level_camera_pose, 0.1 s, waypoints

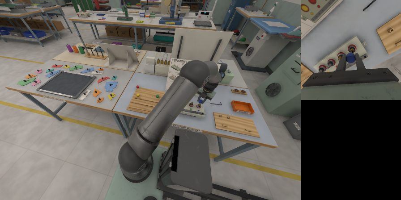R 392 622 510, 0 100 0, 72 0 -70, 27. Base. Camera 735, 0 77 64, 100 0 0
R598655377500600500572500430027 B500500500

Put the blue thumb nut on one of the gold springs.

R600658377500600500571500429020 B499500500
